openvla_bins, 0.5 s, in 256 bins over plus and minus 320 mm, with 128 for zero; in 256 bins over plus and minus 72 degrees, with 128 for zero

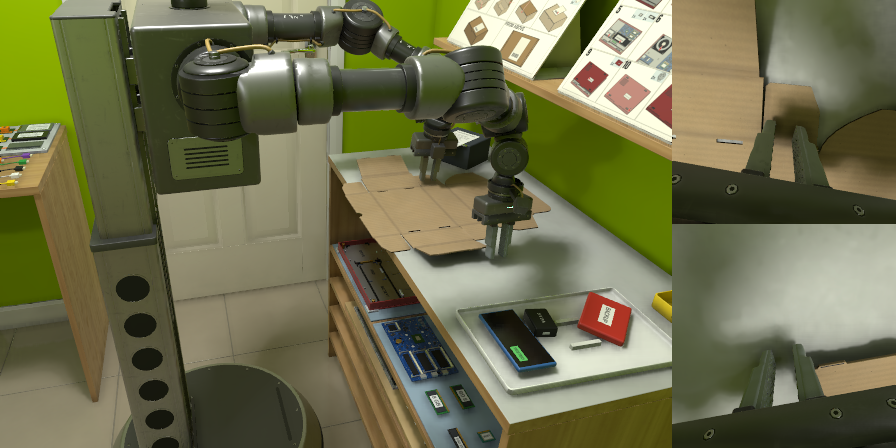R 337 57 1151, -1 93 37, -95 11 -30, 20. L 248 -129 1479, -7 80 59, 99 -3 15, 20. Base. Camera 633, 1 -87 -49

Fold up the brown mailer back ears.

135 127 129 128 124 126 48 127 122 135 129 122 122 46 128 128 128
